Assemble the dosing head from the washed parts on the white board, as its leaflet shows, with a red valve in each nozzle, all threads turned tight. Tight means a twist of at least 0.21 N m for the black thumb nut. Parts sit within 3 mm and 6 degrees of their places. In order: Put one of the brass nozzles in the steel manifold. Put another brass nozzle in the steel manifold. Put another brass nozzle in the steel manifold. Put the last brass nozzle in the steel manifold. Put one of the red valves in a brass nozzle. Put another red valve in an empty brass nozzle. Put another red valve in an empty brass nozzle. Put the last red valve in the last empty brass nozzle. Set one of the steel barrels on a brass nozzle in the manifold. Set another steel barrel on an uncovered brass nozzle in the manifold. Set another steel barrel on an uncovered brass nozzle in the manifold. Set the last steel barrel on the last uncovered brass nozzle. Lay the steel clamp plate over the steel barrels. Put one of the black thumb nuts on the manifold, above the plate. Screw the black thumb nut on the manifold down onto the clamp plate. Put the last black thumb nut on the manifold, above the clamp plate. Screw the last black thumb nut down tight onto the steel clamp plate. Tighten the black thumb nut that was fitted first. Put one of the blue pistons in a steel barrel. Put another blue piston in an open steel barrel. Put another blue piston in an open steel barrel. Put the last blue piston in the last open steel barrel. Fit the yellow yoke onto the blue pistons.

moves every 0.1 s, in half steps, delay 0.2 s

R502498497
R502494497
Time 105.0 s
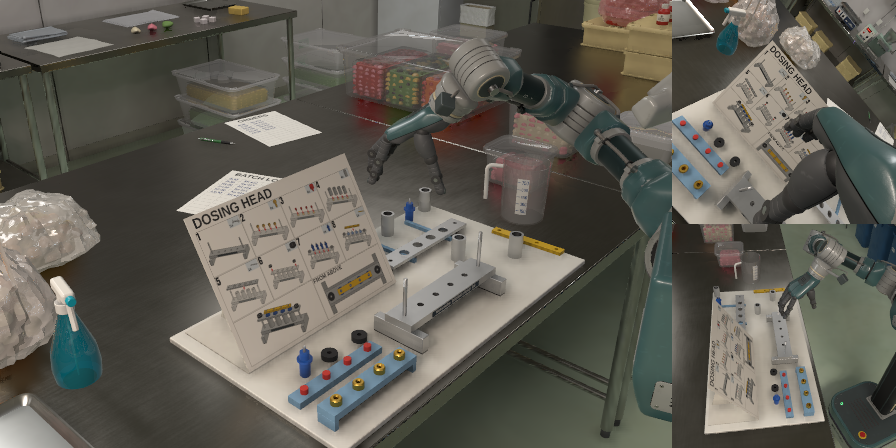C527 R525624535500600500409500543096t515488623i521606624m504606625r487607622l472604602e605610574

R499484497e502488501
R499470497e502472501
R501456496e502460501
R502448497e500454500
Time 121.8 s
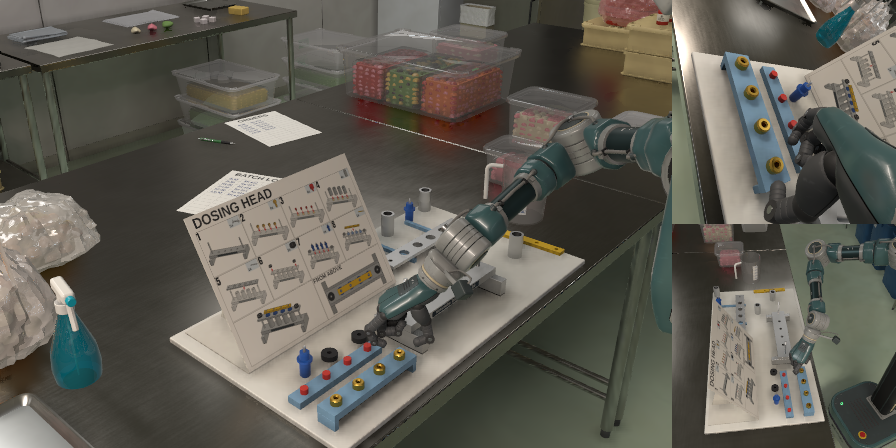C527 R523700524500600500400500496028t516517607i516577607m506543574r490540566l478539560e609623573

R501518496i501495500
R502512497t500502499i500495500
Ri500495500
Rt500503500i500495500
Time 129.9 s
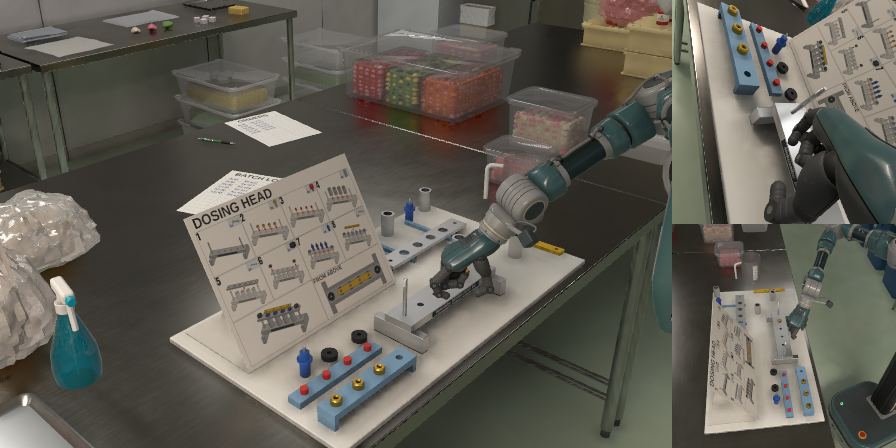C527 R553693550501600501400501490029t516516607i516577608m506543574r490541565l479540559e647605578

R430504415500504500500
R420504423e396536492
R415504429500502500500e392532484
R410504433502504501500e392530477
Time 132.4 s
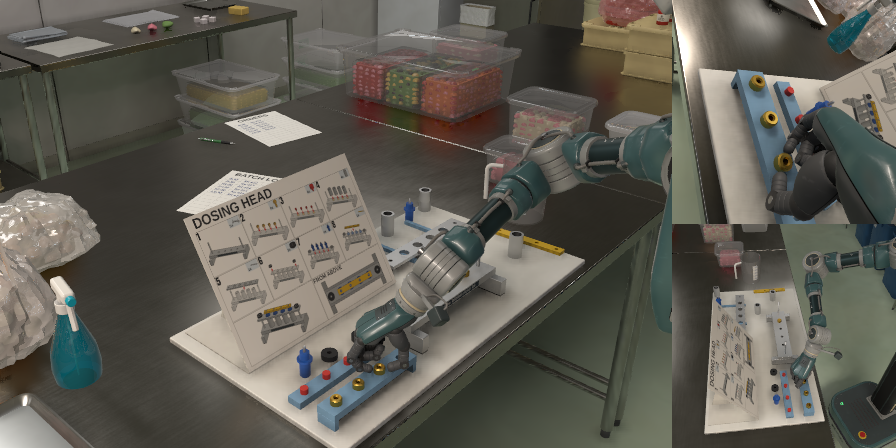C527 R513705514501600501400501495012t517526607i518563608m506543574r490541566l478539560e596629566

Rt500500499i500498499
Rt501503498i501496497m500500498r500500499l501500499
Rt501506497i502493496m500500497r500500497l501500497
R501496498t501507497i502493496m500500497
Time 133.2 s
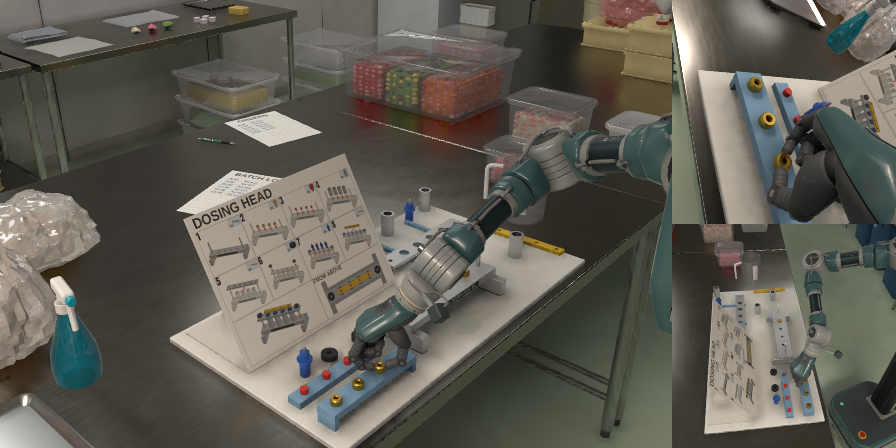C527 R513703514501600501400501496007t518530607i519561608m506543570r490541562l479539557e596628567

R519434515t499504497m500500497r500501497l500500498
R539440534
R561456556m500500497r500501497l500500498
R576472572e600458538
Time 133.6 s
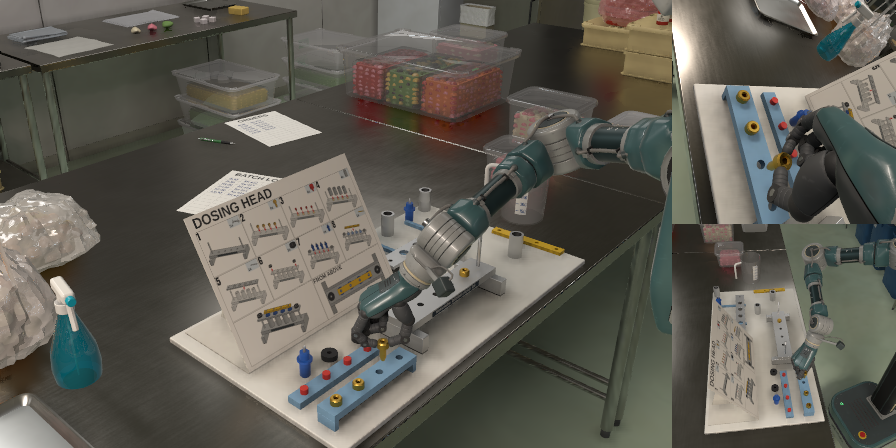C527 R516691516501600501400501496007t518531607i519561608m506543566r490541559l479540553e598621570

R582486581e611456533
R580490585m500501498r500501499l500501499
R572494589
R566494594
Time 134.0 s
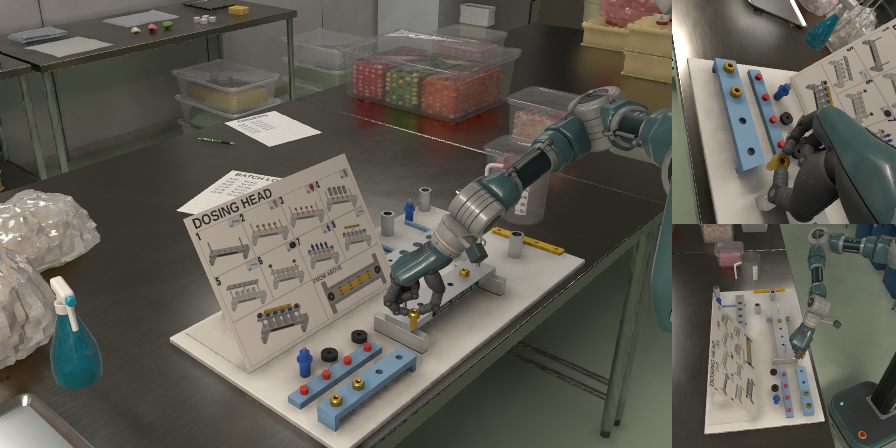C527 R531686531501600501400501496006t518531607i519561608m506543564r490542557l479540552e617613577

R557494600
R549494605
R540496608
R534500609
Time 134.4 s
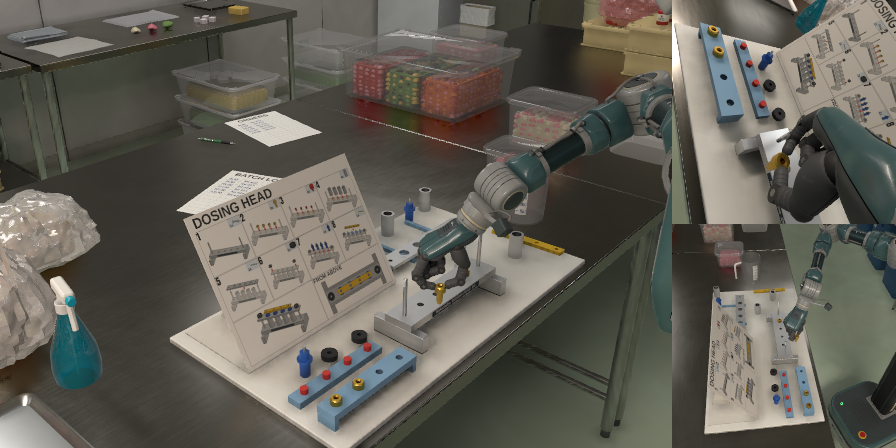C527 R544685552501600501400501495007t518531606i519561608m506544563r490542556l478541551e638606579

R530510601
R526522586
R517532553
R509534523
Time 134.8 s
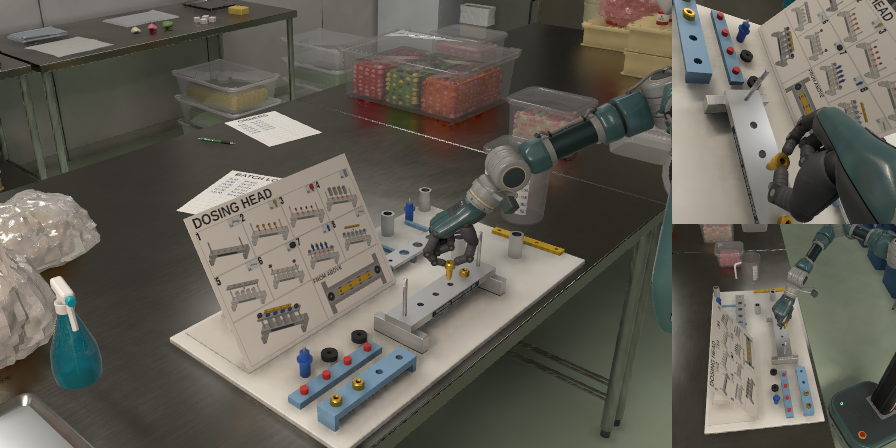C527 R551686573501600501400501496007t518531607i519561608m506544563r490542556l478541551e649603577

R502524501
R501508496
hold
hold
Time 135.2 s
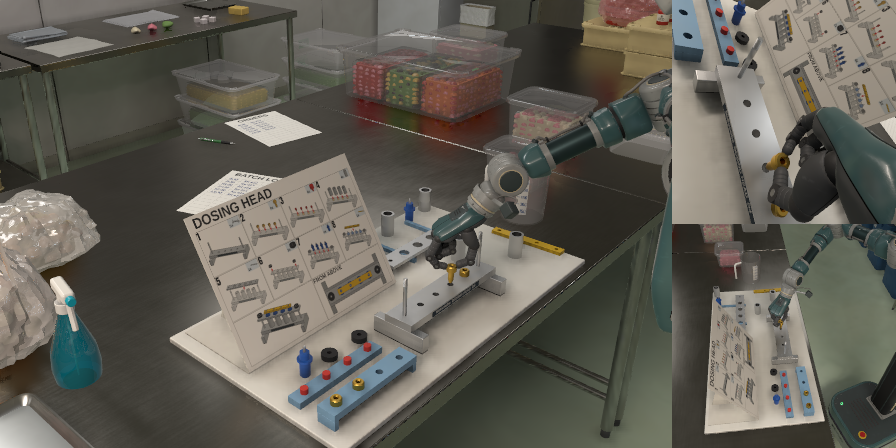C527 R552692579501600501400501495007t518531607i519561608m506544563r490542556l478541551e648604577

hold
R501502498
R501506498
R501510498
R499510497499500502500
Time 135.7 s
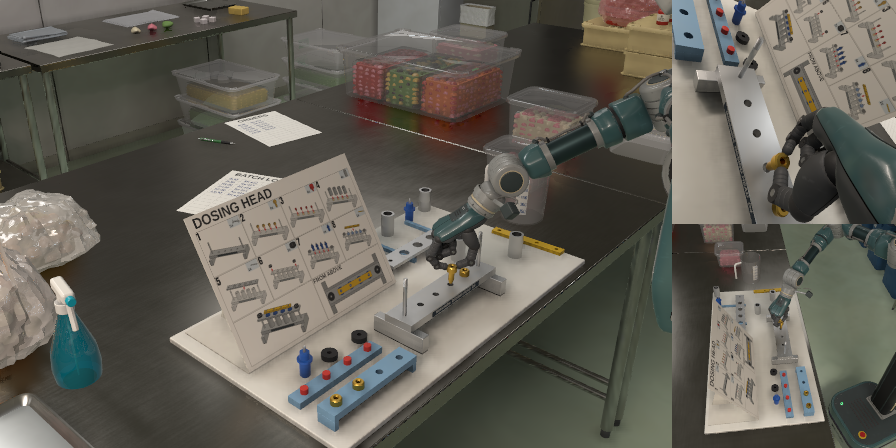C527 R553692579501600501400501496007t518531607i519561608m506544563r490542556l478541551e648604577

R499510497
R501510496498500499500
R501510496
R501508496
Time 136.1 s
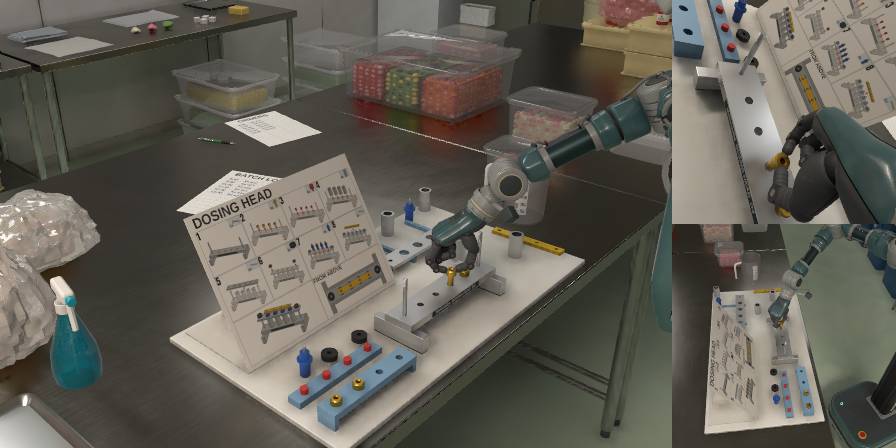C527 R552694579501600500400501495007t518531607i519561608m506544563r490542556l478541551e647605578

R501508496
R502510497e492500502
R502510497e489500502
R499510497500500500500
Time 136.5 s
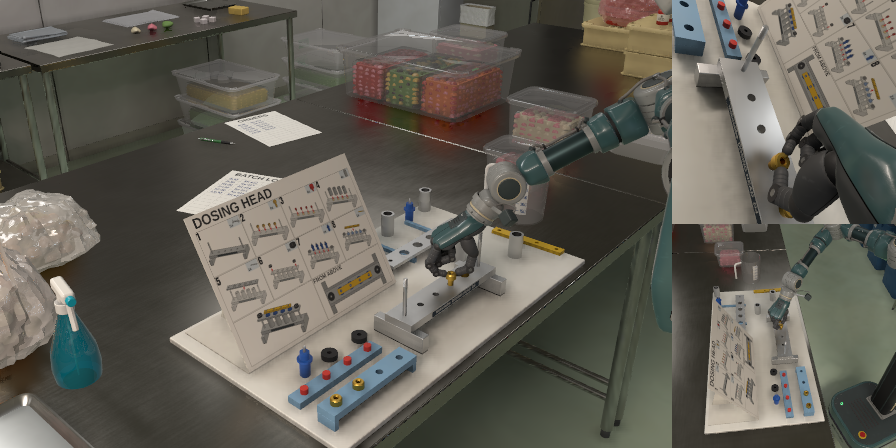C527 R552696579502600500400502495007t518531607i519561608m506544563r490542556l478541551e646605578

R501508496
R501508496
R501504496
R501502496
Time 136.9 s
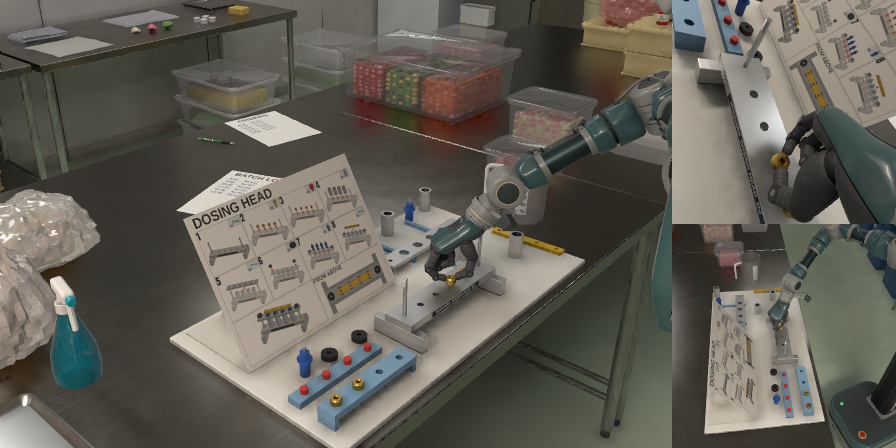C527 R552699579502600499400502495007t518531607i519561608m506544563r490542556l478541551e645605578

hold
hold
Rt500502499i500493497l500501500
R501500496t500501499i500498499
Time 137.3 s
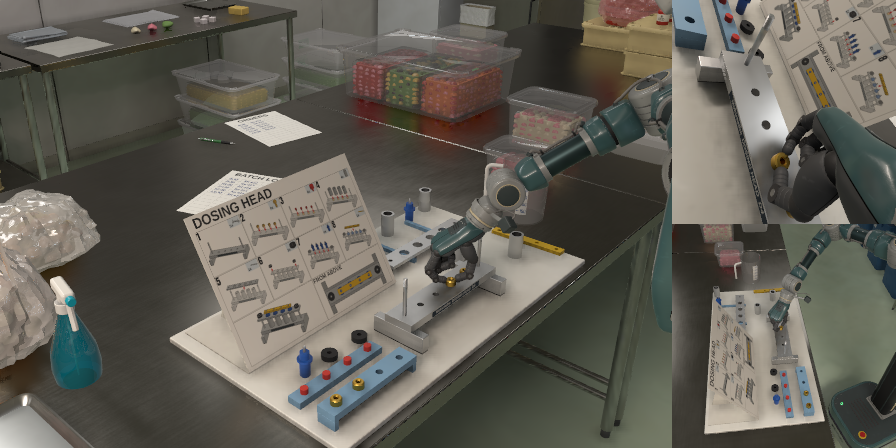C527 R552700579502600499400502495007t518531607i519561608m506544563r490542556l478541551e644606578

Rt500499500i500501500l500499500
Rt500498500i501502500l500499500
Rt500497500i500502500
R501494496t500497501i500503500
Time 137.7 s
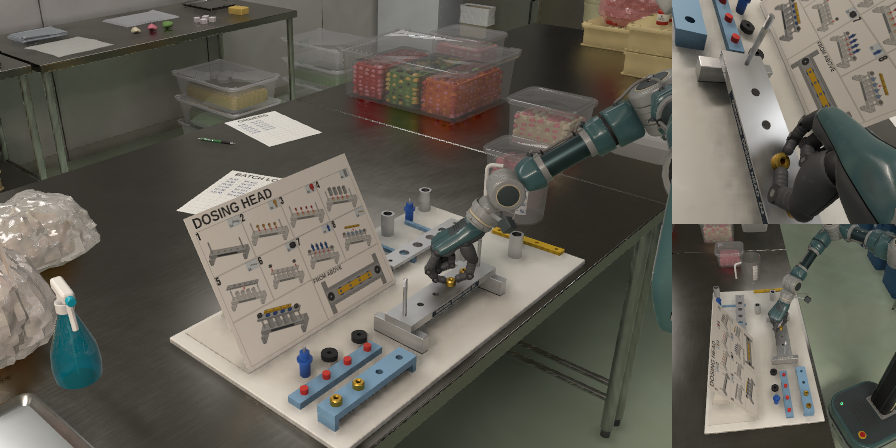C527 R552700579502600500400502495008t518530607i518562608m506544563r490542556l478541551e644606578

R501478496t499495501i499506500m500500502r500499502l501500501
R500462493t499490501i499511500m500499506r500497503
R499460477t498490501i498512499m500500507r500498506l501499505
R496468456t498493500m500500506l500499504
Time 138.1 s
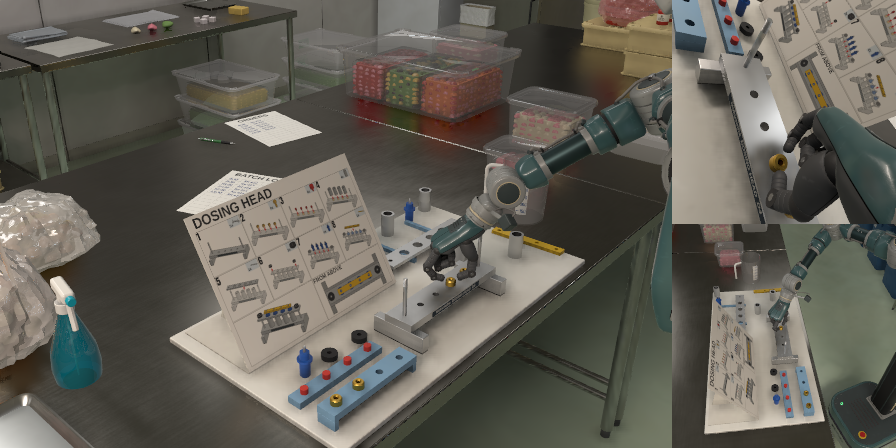C527 R552697579502600500400502495015t517525607i518567608m506544564r490542557l478541552e645605578

R491482426t499497499m500500506
R487492403r500500502l500500502
R484498387r500500502
R482500385m500500501r500500502l500500502
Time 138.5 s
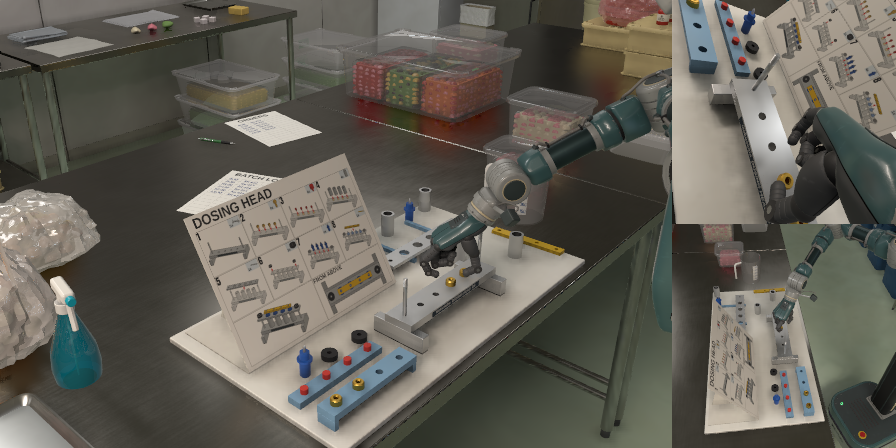C527 R551692569502600500400502495029t516517607i516577607m506544572r490540562l478539556e647604578

R478504388r500500502e455520505
R470504389r500500502l500500502
R460504392
R450506397
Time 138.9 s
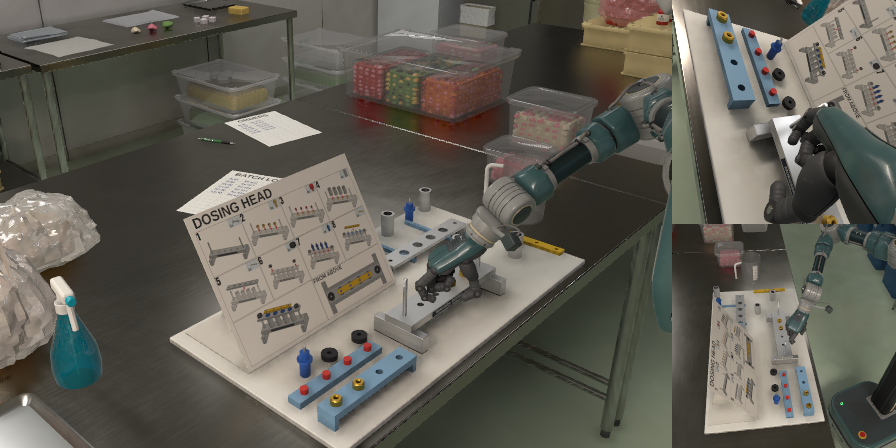C527 R547693546502600500400502495029t516516607i516578607m506544574r490540565l478539558e640608578

R438506406
R428506414502500501500e399540481
R420504423e396534474
R412504427e396532467
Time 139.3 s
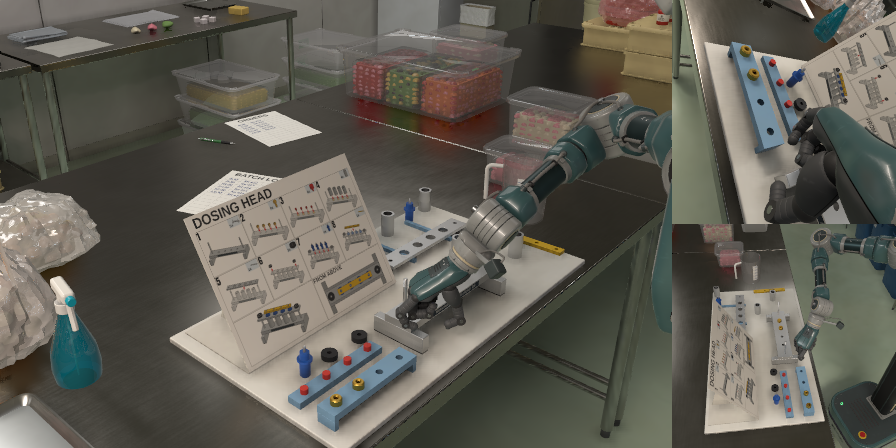C527 R535694527502600499400502495029t516516607i516578607m506544574r490540566l478539559e623616577

R408504432e398526461
R411506436501500503500e404522456
R418508443
R430512449
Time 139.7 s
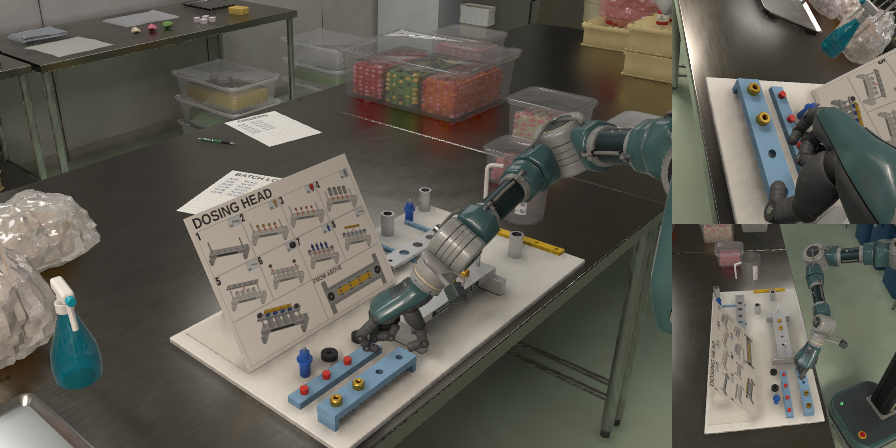C527 R517695512502600500400502495029t516516607i516578607m506544574r490540566l478539559e601623571

R455518467
R478522482
R495516494
hold
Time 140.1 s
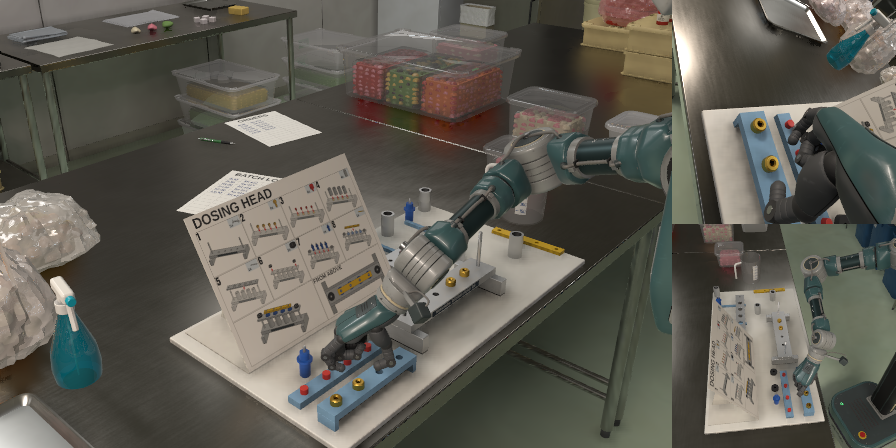C527 R504698504501600500400501495029t516516607i516578607m506544574r490540566l478539559e587627562

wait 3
R501500498
R500500500
hold
hold
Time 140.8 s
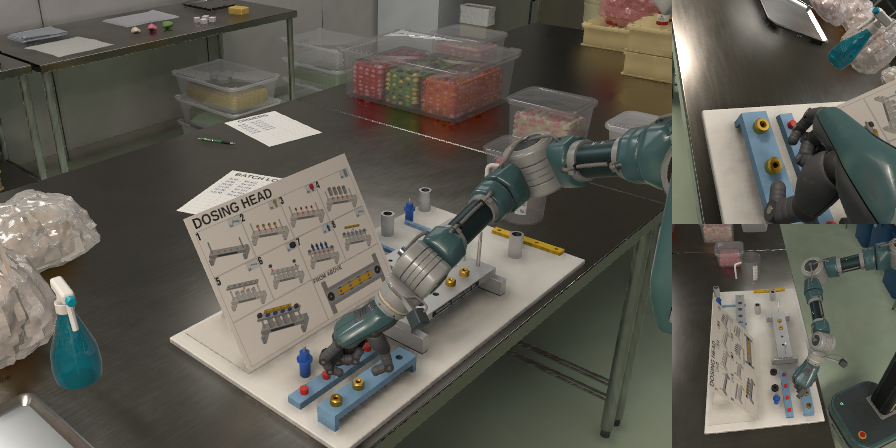C527 R504700504500600500400500495029t516516607i516578607m506544574r490540566l478539559e586628561

hold
R502508497t501505499i500495500
R504516498
R502522497t501505499i500495500
R502522497t500503500i500495500
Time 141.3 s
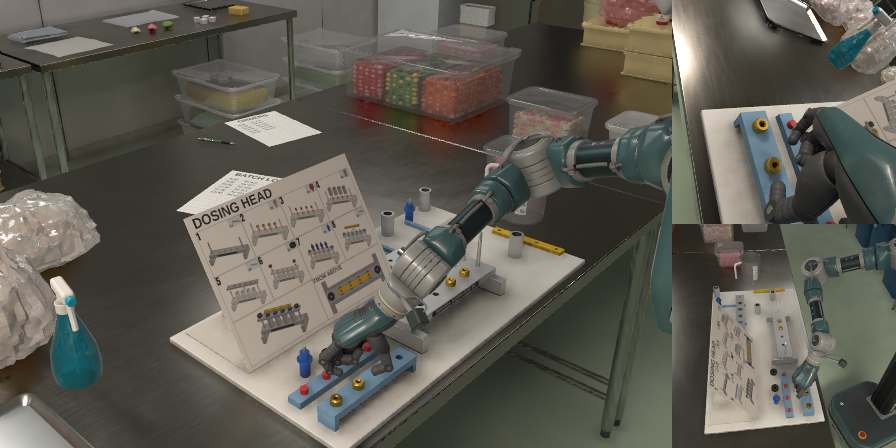C527 R504700504500600500400500495028t516517607i516577607m506544574r490540566l478539559e586629561

R501518496i500495500
R502510497i500495500
R501504498t501502500i501495500
Rt501503500i501495500
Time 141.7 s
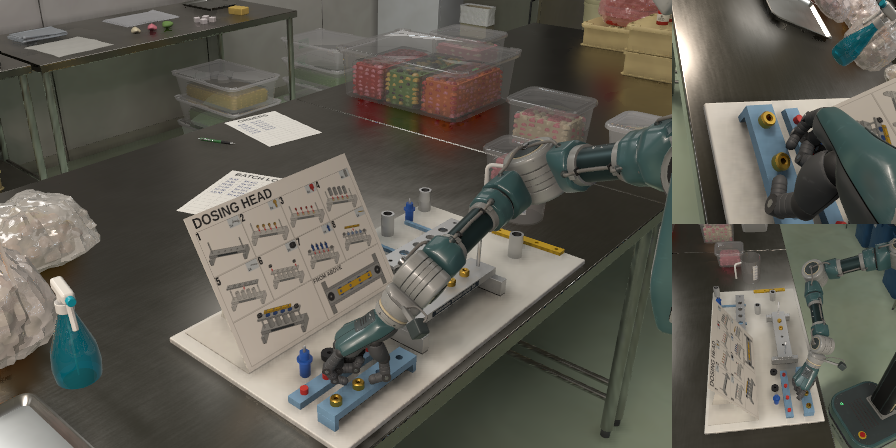C527 R504705504501600500400501495019t516523606i517570607m506544574r490540566l478539559e587631560

Rt501504500i501495500
Rt500504500i500495500
Rt500504500i500495500
Rt500504500i500495500
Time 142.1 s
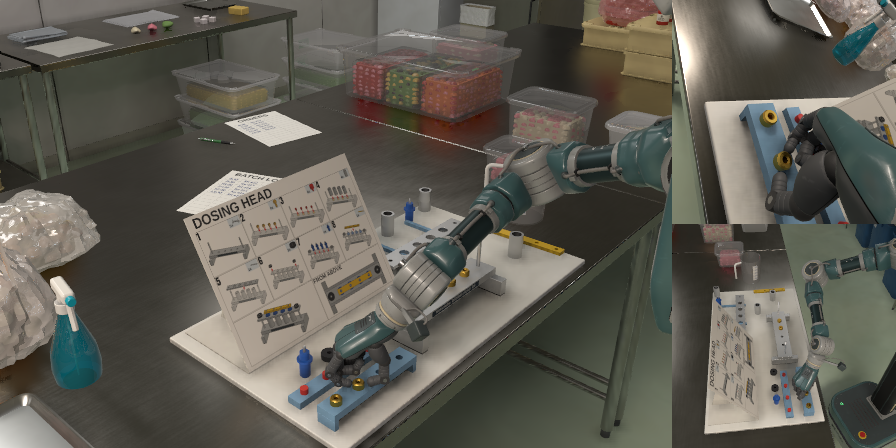C527 R504705504500600500400500495013t517526606i518564608m506544574r490540566l478539559e587632560

Rt500502500i500501500
Rt500501499i500497498
Rt500504498i501494497m500500497r500500497l501500498
R499496497t501506497i502491496
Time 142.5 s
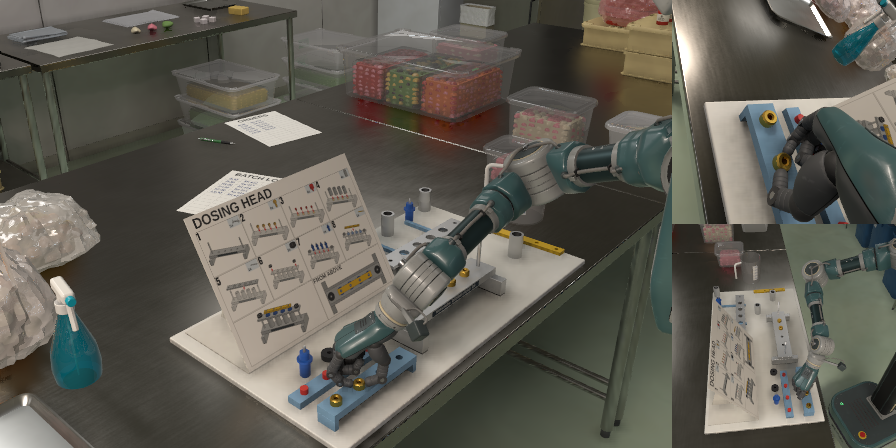C527 R504705504500600500400500495009t517529607i518562608m506544574r490540566l478539559e587631560

R499482497m500500497r500500497l501501497
R502466497t501507497i502490496m500500497r500500497e494476508
R502452497m500500497l500500498
R506448499m500500497r500500497l500500498
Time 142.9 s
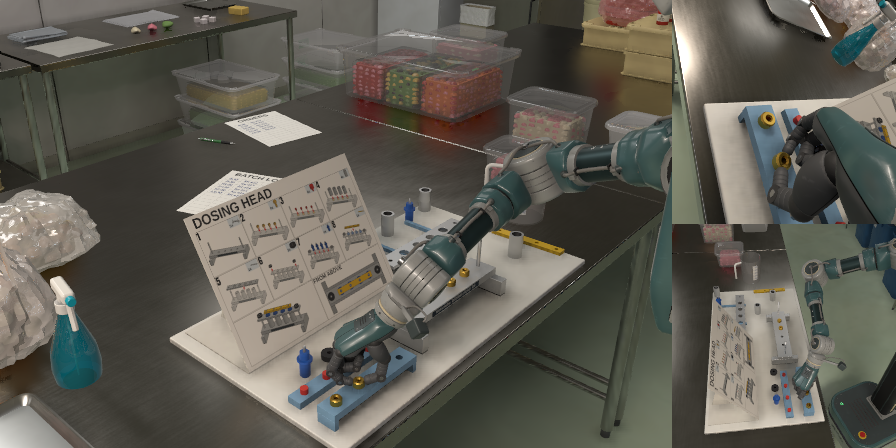C527 R504703504500600500400500495007t518530606i519561608m506544571r490540563l479540556e587631560

R520452509m500500497r500500497l500500498
R538460522
R564472537m500500497r500501497l500501498
R584478548
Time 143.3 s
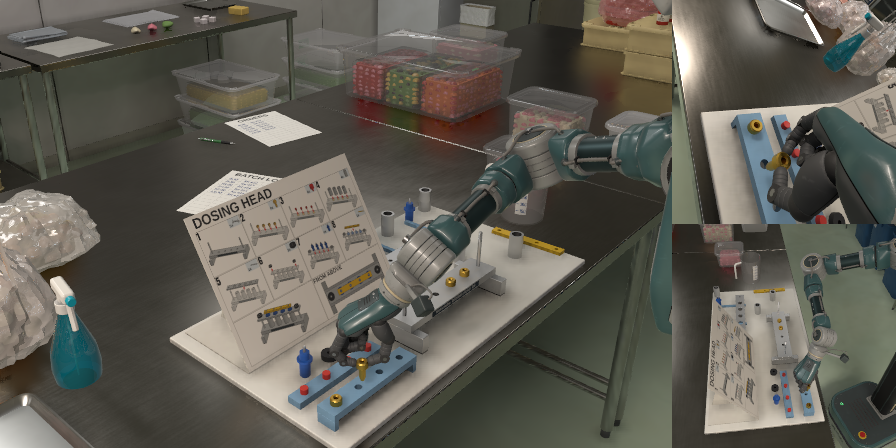C527 R507694505500600500400500495007t518531607i519561609m506544567r491540559l479540554e587625563

R595484556
R593486559m500501498r499501499l500501498e601466543
R587490567e604460536
R577488575e606454529
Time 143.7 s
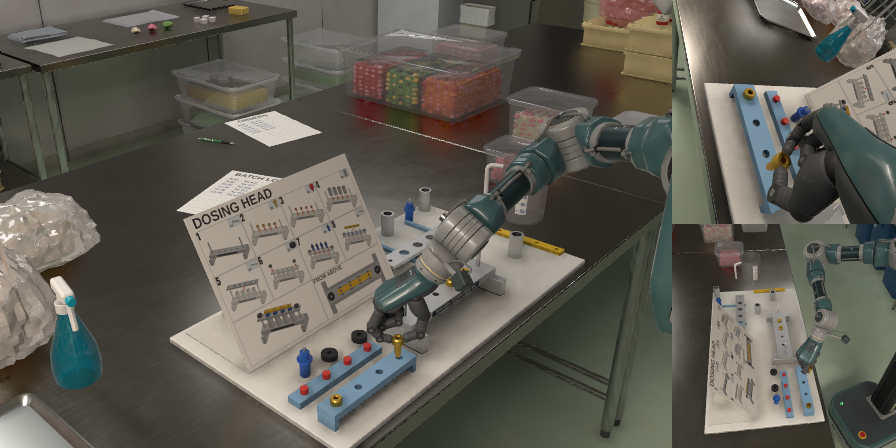C527 R523689516500600500400500496006t518531607i519561609m506544564r491541557l479541552e603621572

R567488585r500502499
R555488594
R537488601
R524488606
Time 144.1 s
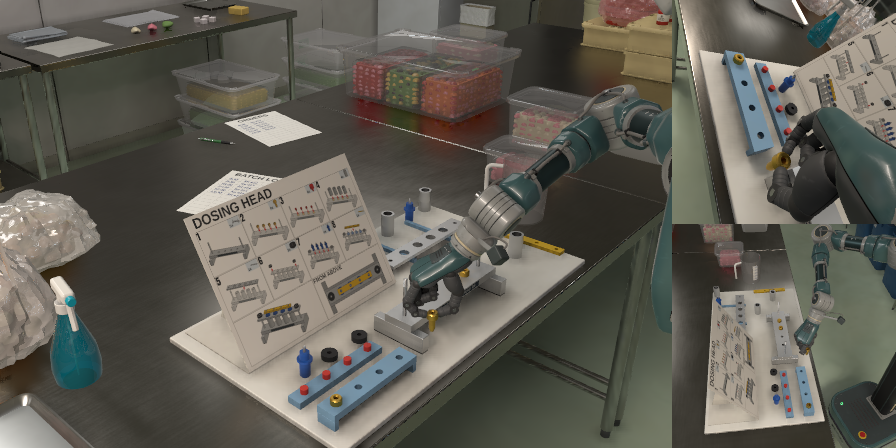C527 R538687532500600500400500495007t518531607i519561609m506545563r490542556l478542551e625613578

R513492608
R508496608
R505508598
R505520584
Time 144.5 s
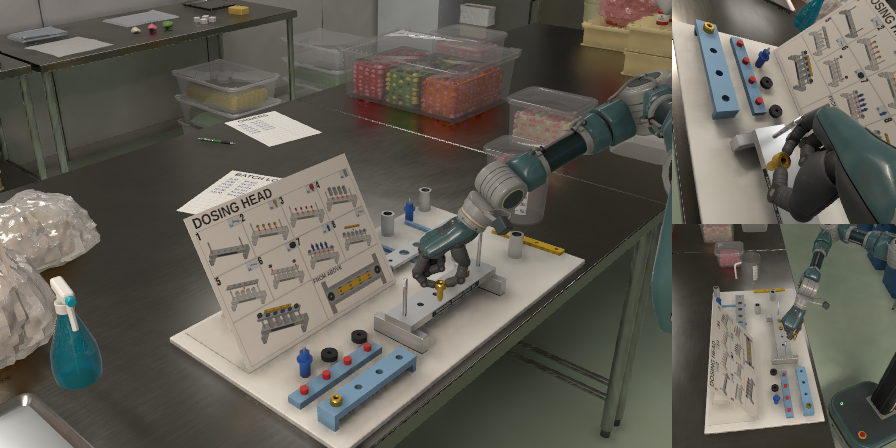C527 R543686554500600500400500495007t518531607i519561609m506545563r490543556l478542550e639606579

R504530551
R502532521
R502522501
hold
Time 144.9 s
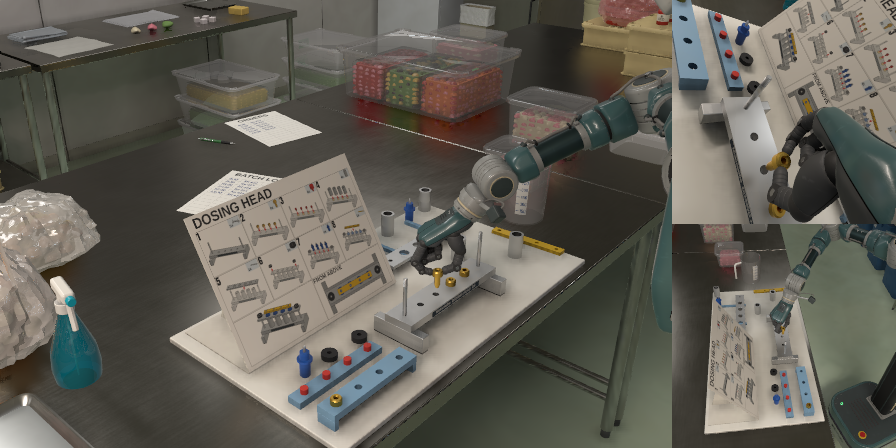C527 R544690570500600500400500495007t518531607i519561609m506545563r490543556l478542550e642605578

hold
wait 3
R499502497
R498506496
R498510496
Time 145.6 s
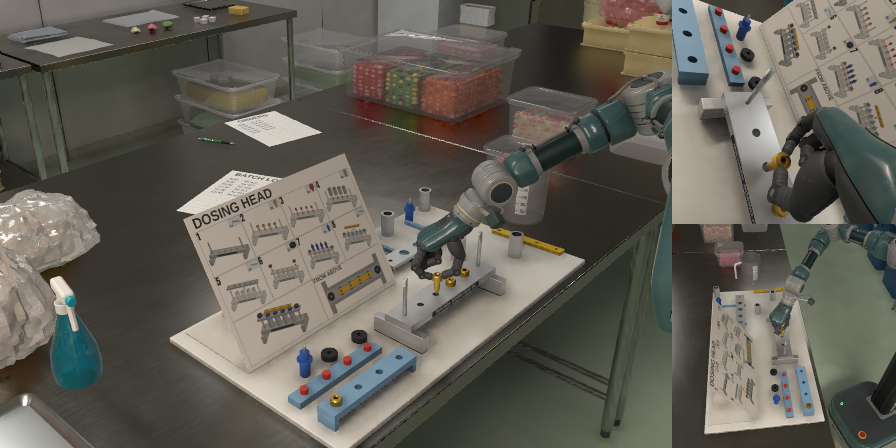C527 R544692570500600500400500495007t518531607i519561609m506545563r490543556l478542550e641606578

R499512497
R502512497
R502510497
R502510497
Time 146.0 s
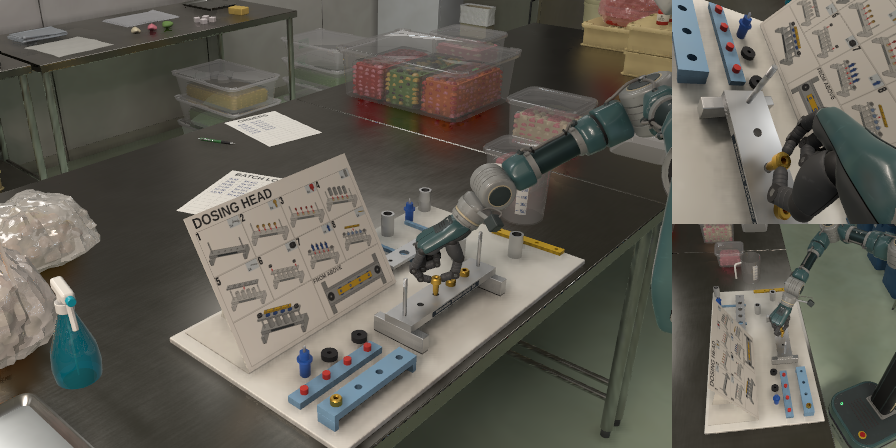C527 R543694570501600500400501495007t518531607i519561609m506545563r490543556l478542550e640607579

R501510498
R499510497499500502500
R501510496e492496502
R501510496e492496502
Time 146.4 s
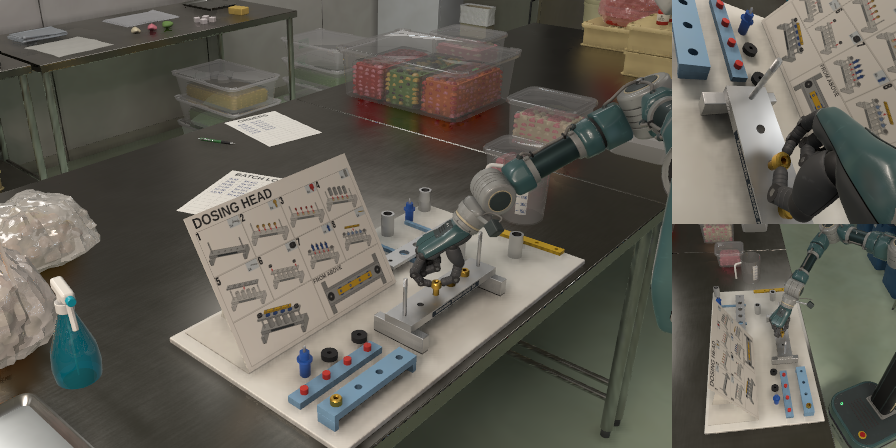C527 R544696570500600500400500495007t518531607i519561609m506545563r490543556l478542550e639608579

R501510496
R502512497
R502510497
Rt499506497i501490494
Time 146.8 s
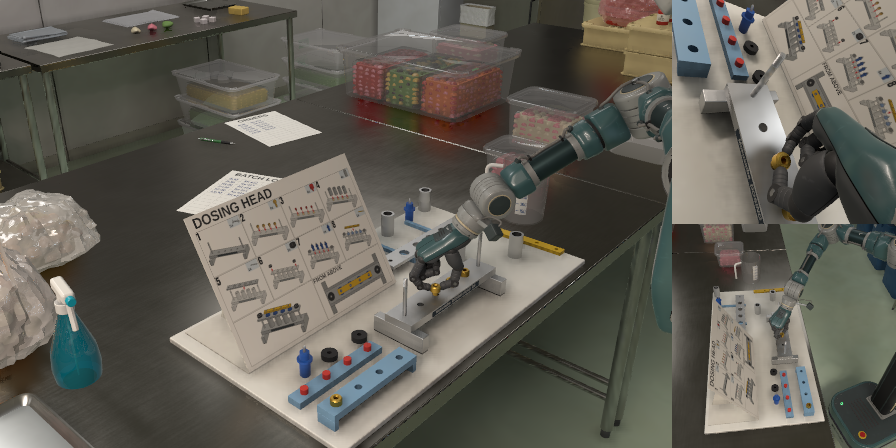C527 R544699570500600500400500495007t518531607i519561609m506545563r490543556l478542550e638607579

hold
hold
hold
R501500496t500504498i502492496
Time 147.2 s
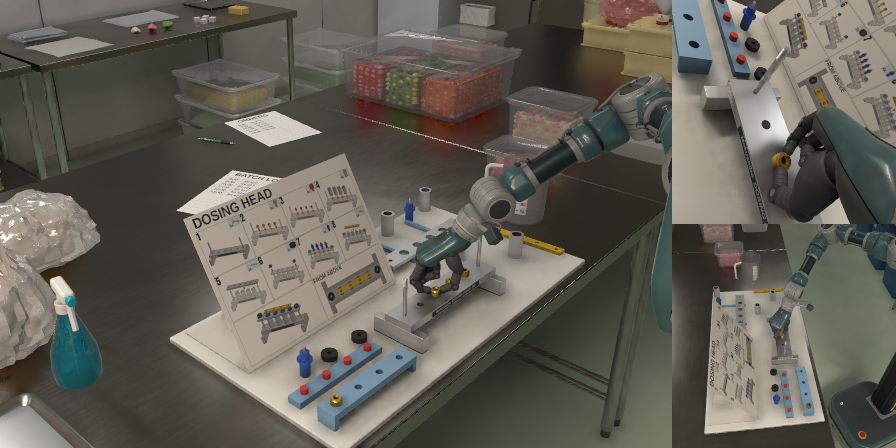C527 R544700570500600499400500495007t518531607i518561609m506545563r490543556l478542550e637608579

R501502496t500501499i501497498
Rt500499500i500501500
Rt500498500
Rt500498500i499502500
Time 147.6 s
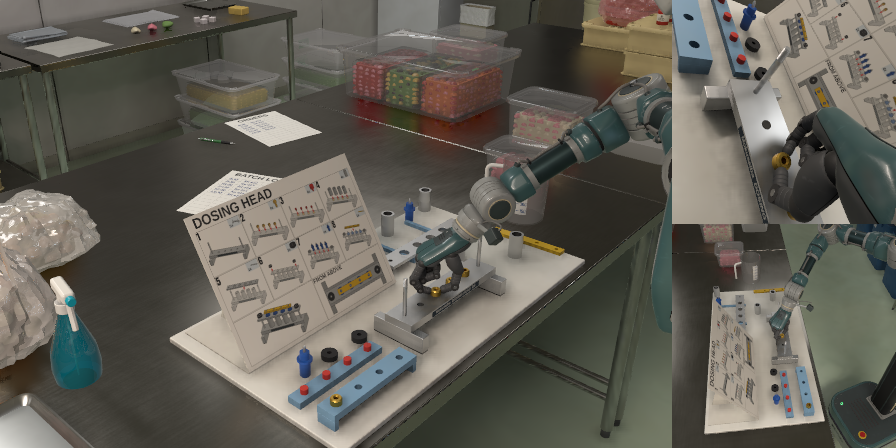C527 R544700570500600500400500495007t518531607i518561609m506545563r490543556l478542550e637608579

R501494498t500497500i500502500
R502478497t499494501i499507499m500500502r500499501l500499501
R501458496t499490500i499511499m500499506r500499502l501497503
R498434492t498489501i498513499r500498506l500499504
R497416486t498494499m500500506r500499504l501498504
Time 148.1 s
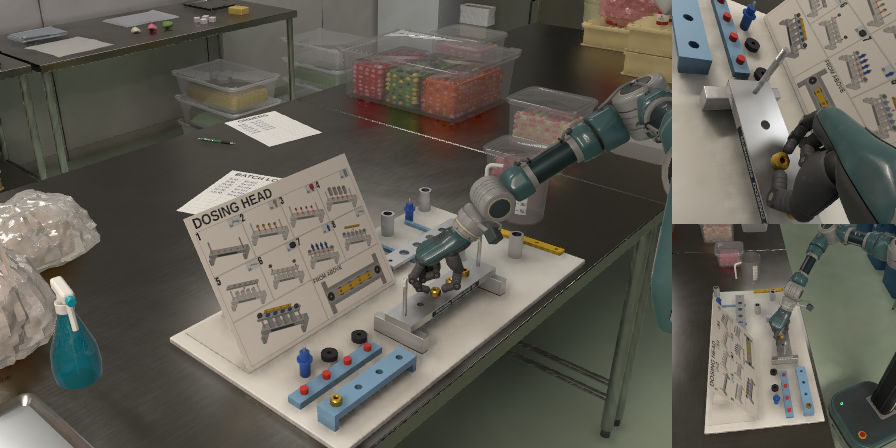C527 R544699570500600500400500495014t517526607i518565609m506545563r490543556l478542551e638608579

R492408470t499498499m500500506r500497504l500499505
R484414450t500500499i500501500r500498503
R475438424r500499503l500500503
R467468407i500499500m500500501r500500502
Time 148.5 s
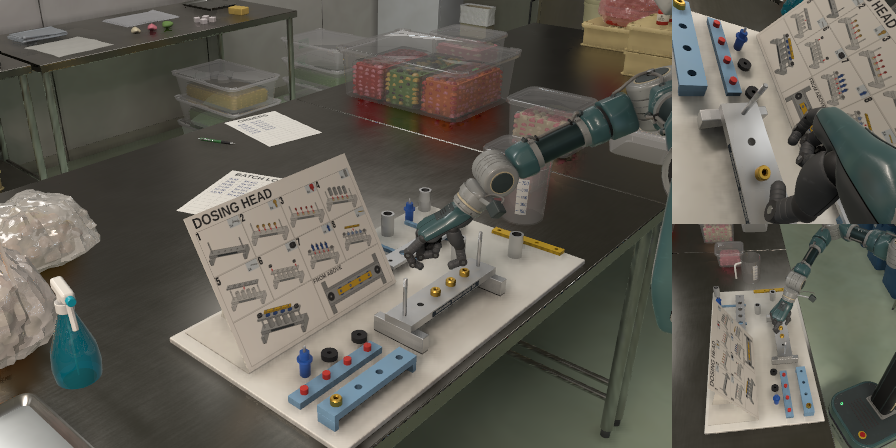C527 R543684568499600500400499496029t515517607i516578608m506544571r490540561l479539556e643604578

R462498396m500500501l501500502
R462516396r500501502e426518502
R461526398
R456528402
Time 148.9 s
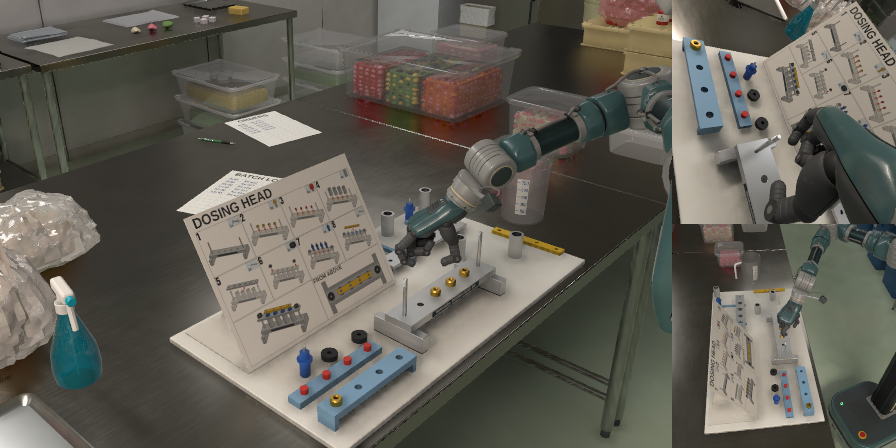C527 R536676551500600500400500496029t516517607i516577608m506544574r490539564l479539559e636604579

R452530404501500498500
R447530408
R440530410e401538471
R437530412e401534463
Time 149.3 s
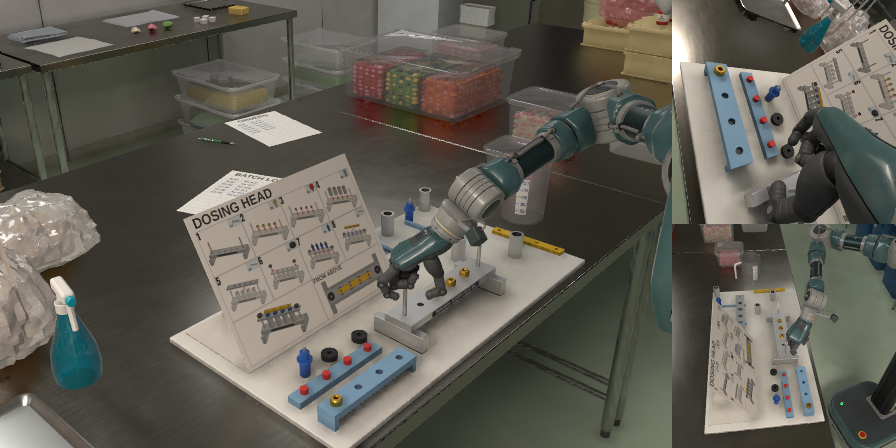C527 R527682531500600500400500495028t516517607i516577608m506544574r490540566l479539560e618611578

R433528417e404536456
R432530419e409536449
R428530421e411532443
R429530424
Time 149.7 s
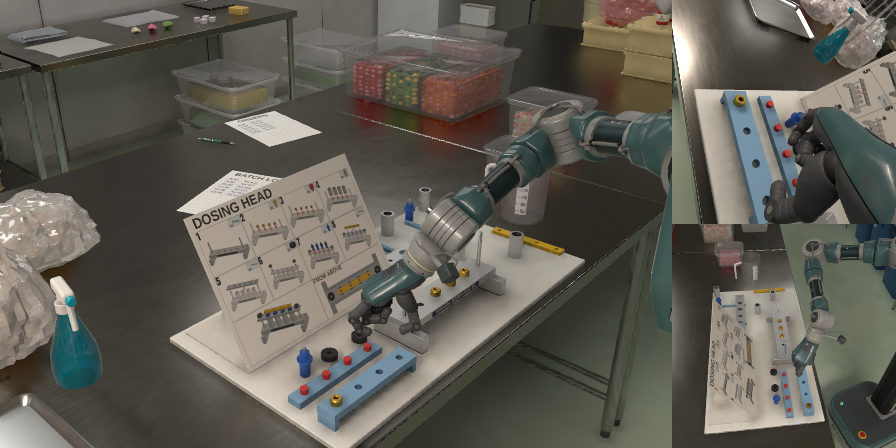C527 R514688513501600500400501495028t516517607i516577608m506544574r490540566l479539560e597618570

R435530433
R445530443502500501500
R466528462
R485526480
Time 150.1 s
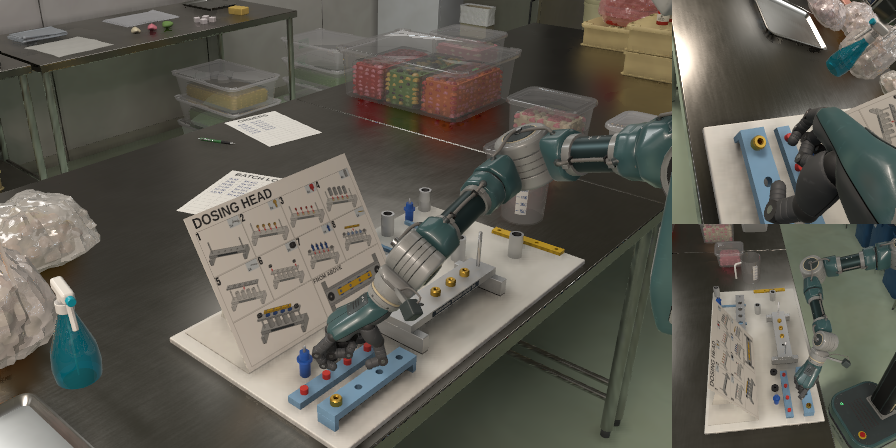C527 R500694498501600500400501495028t516517607i516577608m506544574r490540566l479539560e580625558

R497516493
hold
R501500498
hold
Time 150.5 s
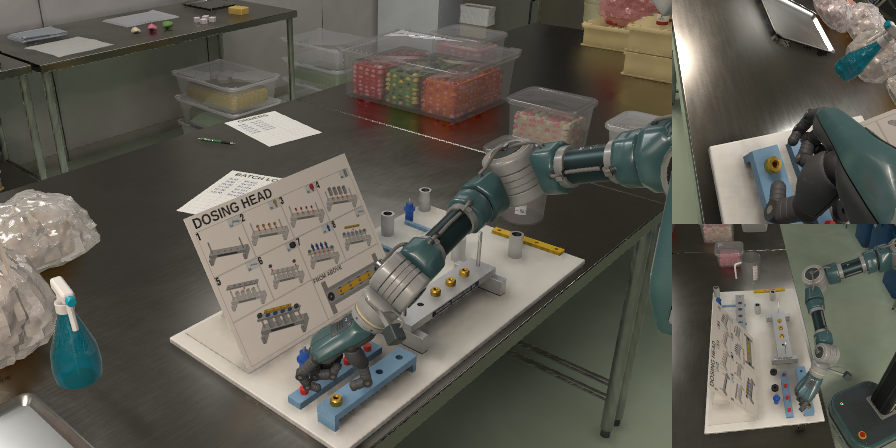C527 R495700494501600500400501495028t516517607i516577608m506544574r490540566l479539560e575629552

R501502498t500502500i500497500
R499508497t501505500i501495500
R499514497i501495500
R501520496t501504500i501495500
R502522497i500495500
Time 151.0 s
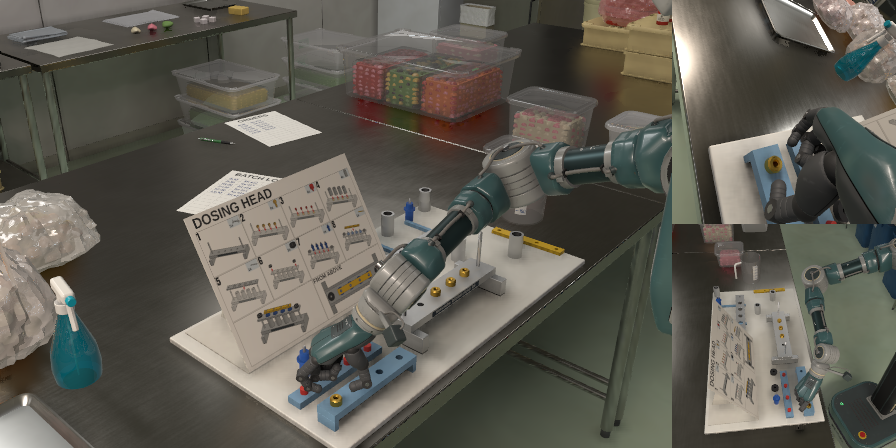C527 R495700494501600500400501495025t516519607i516575608m506544574r490540566l479539560e576629552

R502518497t500502500i500495500
R501512498i500495500
Rt501503500i501495500
Rt501504500i501495500
